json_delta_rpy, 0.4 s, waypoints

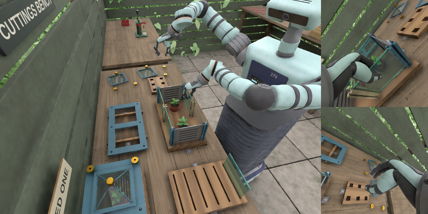R 477 -382 291, 0 0 -100, 71 -70 0, 29, tips 13 19 104, 20 60 105, 6 60 105. L 419 -185 112, 6 -1 -100, -95 32 -6, 3, tips 13 -30 105, 20 -47 106, 5 -46 106. Base. Camera 860 359 690, -32 -65 -69, -89 45 -1

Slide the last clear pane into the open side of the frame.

{"right": {"position": {"x": -0.4, "y": 0.0, "z": 0.2}, "thumb": {"thumb_x": 0.2, "thumb_y": 0.1, "thumb_z": 0.1}, "index": {"index_x": 0.5, "index_y": -0.2, "index_z": 0.0}, "middle": {"middle_x": 0.0, "middle_y": -0.4, "middle_z": 0.0}}, "left": {"position": {"x": 1.3, "y": 8.0, "z": 65.1}, "grip": 0.23, "thumb": {"thumb_x": -0.1, "thumb_y": 7.8, "thumb_z": 0.0}, "index": {"index_x": 0.0, "index_y": -9.1, "index_z": -0.3}, "middle": {"middle_x": 0.0, "middle_y": -10.2, "middle_z": -0.2}}, "base": {"forward": 0.1, "left": 0.0, "turn_left": 0.0}}
